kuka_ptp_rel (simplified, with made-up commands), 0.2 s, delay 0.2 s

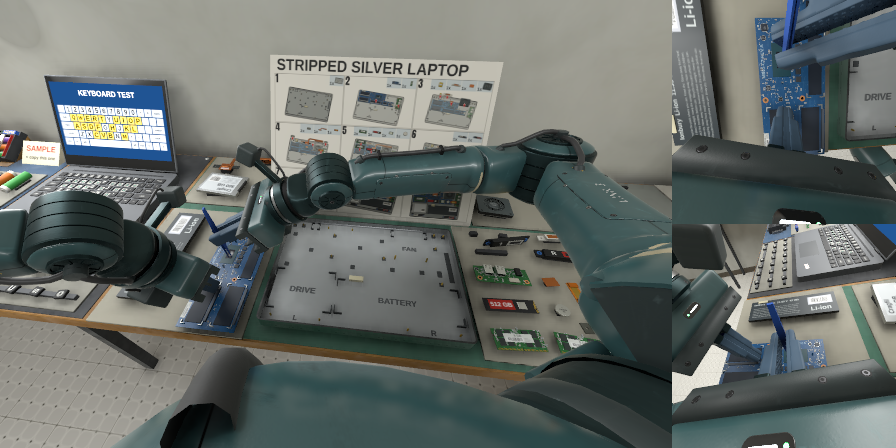R joints 77 39 -88 116 68 -29 11, 442 52 77, 28 82 -50, 95 -32 0, 8. L joints 99 43 -104 129 -105 66 -132, 386 87 30, 26 -23 -94, -66 -75 0, 0. Torso joints 253. Base. Head -20 46. Camera 104 -27 401, 66 -24 -72, -34 -94 0

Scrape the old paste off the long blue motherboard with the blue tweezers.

R: PTP_REL {A1 -0.02, A2 -0.06, A3 0.05, A4 -0.13, A5 0.18, A6 -0.02, A7 -0.20}
R: GRIP(0.4)
L: GRIP(0.4)
